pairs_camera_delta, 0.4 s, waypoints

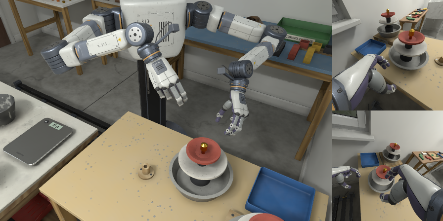R 38 -50 841, 35 64 69, 35 59 -72, 50, tips 15 14 124, 24 79 125, 6 80 125, -10 40 66, -22 39 60. L 216 57 981, -47 78 42, -35 -60 72, 60, tips 15 -9 125, 24 -84 125, 6 -84 125, -10 -40 66, -22 -39 60. Base. Camera 782, 0 -77 -63

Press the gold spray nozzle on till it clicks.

done
